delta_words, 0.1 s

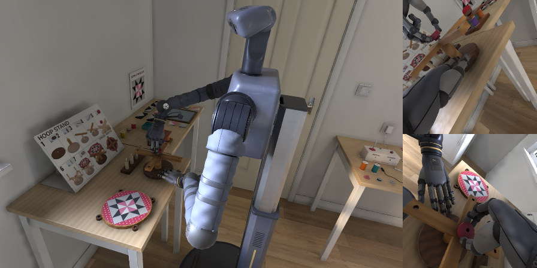R -169 667 1026, 0 100 0, -26 0 -97, 29, tips 14 24 124, 24 68 125, 5 67 125, -10 43 56, -22 42 51. L -67 804 903, -16 96 22, 56 27 -78, 30, tips 56 -104 74, 27 -143 97, 4 -153 102, -18 -145 98, -40 -124 84. Base. Camera 1650, 4 48 88, 100 -8 0

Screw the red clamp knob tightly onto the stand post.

R right 0 tipaway 0 close 15t501517496i499493498m500491497r500499500l501500500 L left 8 down 10 away 10 tipaway 0 close 1t500500500i500500500m500500500r500500500l500499499 B500500500
